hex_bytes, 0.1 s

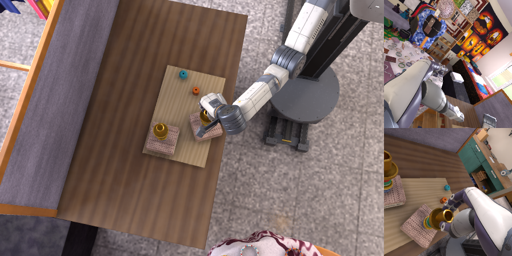R 77 1214 390, 1 100 0, -49 0 87, 21, tips 15 27 124, 24 64 125, 6 63 125, -10 43 56, -22 42 51. L 621 857 243, -98 20 -6, -6 2 100, 96, tips 15 12 123, 21 -106 124, 4 -106 125, -13 -107 122, -28 -104 102. Camera 1409, 2 96 26, 100 -2 0

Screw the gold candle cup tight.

8037FB7FF7FF8007C8ED87F37A981480782780D801825812800800800800800800800800800800800800000800800800800800800800800800800800800800800800
